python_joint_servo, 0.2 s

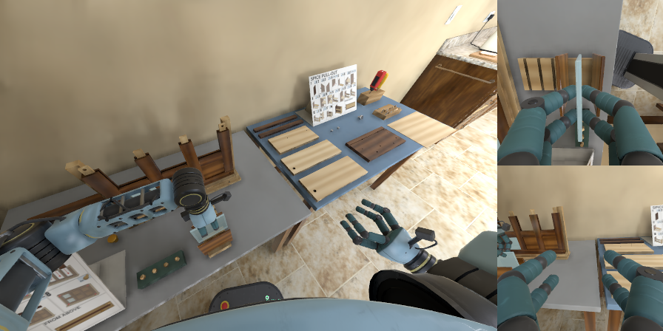R joints -44 120 -57 130 -102 -95 -107, 272 -341 1020, 89 44 -9, 44 -90 -7, 60, tips 19 -38 131, 19 38 131, -19 38 131, -19 -38 131. L joints 53 37 -75 123 61 -98 99, 346 86 929, 0 0 -100, -94 -33 0, 0, tips 19 7 130, 19 -9 130, -19 -8 130, -19 8 129. Torso joints 768. Base. Camera 129 -13 1464, 63 -10 -77, -16 -99 0
right.servo_j([-0.771, 2.094, -0.991, 2.277, -1.785, -1.655, -1.870])
right.gripper.move(0.060)
right.move_thumb(0.019, -0.038, 0.131)
right.move_index(0.019, 0.038, 0.131)
right.move_middle(-0.019, 0.038, 0.131)
right.move_ring(-0.019, -0.038, 0.131)
left.servo_j([0.931, 0.652, -1.307, 2.139, 1.065, -1.703, 1.721])
left.gripper.move(0.000)
left.move_thumb(0.019, 0.007, 0.130)
left.move_index(0.019, -0.009, 0.130)
left.move_middle(-0.019, -0.008, 0.130)
left.move_ring(-0.019, 0.008, 0.129)
torso.move(0.768)
base.move(0.000, 0.000, 0.000)

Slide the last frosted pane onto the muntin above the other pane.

right.servo_j([-0.772, 2.091, -0.989, 2.275, -1.786, -1.653, -1.870])
right.move_thumb(0.019, -0.039, 0.131)
right.move_middle(-0.019, 0.039, 0.131)
right.move_ring(-0.019, -0.039, 0.131)
left.servo_j([1.070, 0.638, -1.216, 2.201, 1.263, -1.828, 1.789])
left.move_thumb(0.019, -0.019, 0.114)
left.move_index(0.019, 0.025, 0.105)
left.move_middle(-0.019, 0.028, 0.104)
left.move_ring(-0.019, -0.024, 0.106)
